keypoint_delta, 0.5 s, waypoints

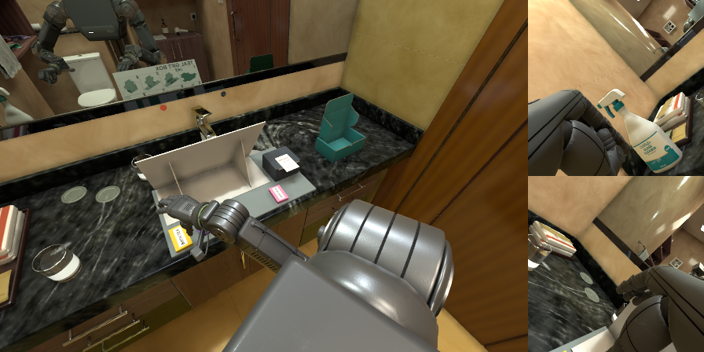R -231 502 333, -44 87 23, -77 -50 39, 81, tips 13 -11 103, 17 89 104, 3 89 105, -11 90 102, -24 88 86. L -475 513 -23, -57 71 40, 58 70 -41, 0, tips 18 -36 68, 15 -37 103, 5 -37 63, -8 -34 56, -19 -33 50. Base. Head -53 45. Camera 693, 0 71 71, 100 0 0

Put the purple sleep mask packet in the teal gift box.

R507536556528501480548532519t500505501i500494501m500496500r500495500l500497502 L500500500t501499500i500499500m500500500r500500500l500500501 B500500500 E500500
